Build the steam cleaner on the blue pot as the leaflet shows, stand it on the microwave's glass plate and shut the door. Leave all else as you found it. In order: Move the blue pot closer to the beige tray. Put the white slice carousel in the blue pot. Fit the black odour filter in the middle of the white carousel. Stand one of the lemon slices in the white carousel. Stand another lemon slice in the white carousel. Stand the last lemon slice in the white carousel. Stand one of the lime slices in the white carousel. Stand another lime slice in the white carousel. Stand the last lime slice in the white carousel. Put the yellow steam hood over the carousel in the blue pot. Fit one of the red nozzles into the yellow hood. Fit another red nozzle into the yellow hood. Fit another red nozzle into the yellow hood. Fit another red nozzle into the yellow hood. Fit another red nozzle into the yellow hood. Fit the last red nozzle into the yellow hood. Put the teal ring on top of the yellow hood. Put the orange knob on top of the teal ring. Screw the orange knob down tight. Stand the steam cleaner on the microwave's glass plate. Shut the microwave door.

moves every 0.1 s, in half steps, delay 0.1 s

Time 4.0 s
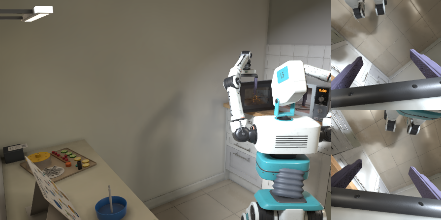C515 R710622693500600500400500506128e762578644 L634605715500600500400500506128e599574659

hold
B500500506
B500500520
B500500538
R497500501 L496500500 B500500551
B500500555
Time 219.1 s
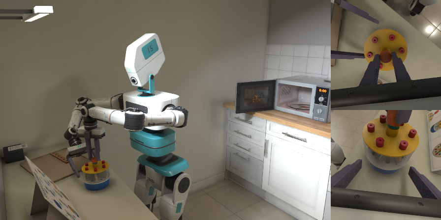C515 R393679589552564444427500432128e358609697 L403654577501600499594499465032e464588533

L500500500501602503500
L498500499502578501500
L498502499502536501500
hold
hold
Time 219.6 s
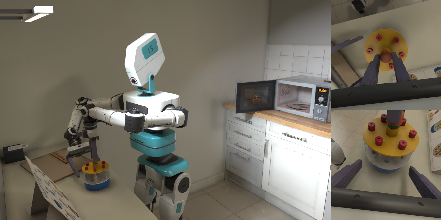C515 R393679589552564444427500432128e358609697 L403654577500600499545499411032e464590533

L500500500502500501500
hold
L500500500502520501500
L500500500502560501500
L500500500502590501500
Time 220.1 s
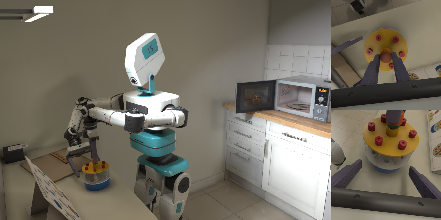C515 R393679589552564444427500432128e358609697 L403654577500600499539499408032e464590533

L499502502502600501500
L499502502502582501500
L500500500502542501500
hold
hold
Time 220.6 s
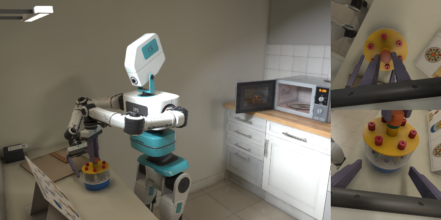C515 R393679589552564444427500432128e358609697 L403654577500600500469500405032e464592532

hold
hold
hold
hold
L500500500502500501512
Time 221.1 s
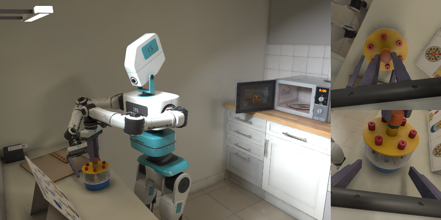C515 R393679589552564444427500432128e358609697 L403654577500600500469500405032e464592532

hold
hold
hold
hold
hold
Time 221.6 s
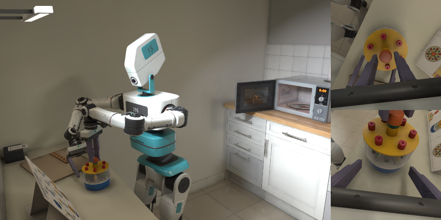C515 R393679589552564444427500432128e358609697 L403654577500600500469500405044e464593532

hold
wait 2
L500502500500472500500
L500502500500428500500
L500500500500404500500e501484503
L500498500501398498500
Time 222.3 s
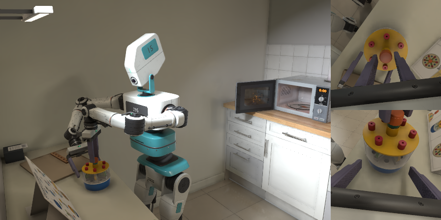C515 R393679589552564444427500432128e358609697 L403655577499600500494500400044e464592532

L500498500501396498500
L500500500500394500500
R501502498 L500500500500396500500
R503504495 L500500500500396500500
R506508490e496494488 L500500500500396500500
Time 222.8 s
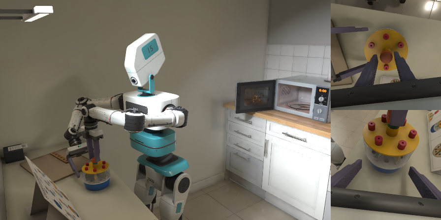C515 R393679589552564444427500432128e358609697 L403655577500600500581500441044e464589533

R510512488 L500500500502396501500e504484500
R511512486 L501500498502396501500
R511514486 L500500500500396500500
R510514488 L502500501501396498500
R509512489 L500500500500396500500
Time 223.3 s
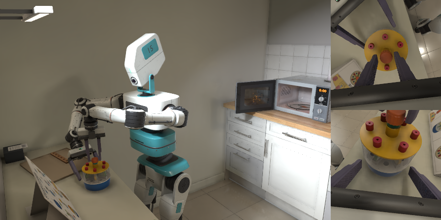C515 R395682585552564444427500432128e357610692 L404655577500600500593500536044e465585533

R508508491 L500500500500394500500
R507508493 L500500500502396501500e501480506
R504506493 L500500500500396500500
R503504495 L500498500500396500500
L500500500500396500500
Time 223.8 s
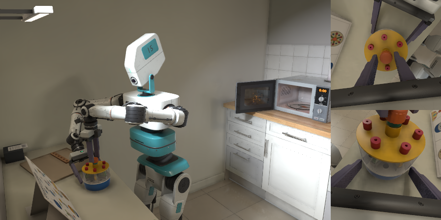C515 R397685583552564444427500432128e357611689 L404655577501600500519500598044e465581534

R502502501 L501500498500396500500
L502500501500396500500
R500500500 L500500500500396500500e505476508
L500500500500396500500
L500498500500396500460
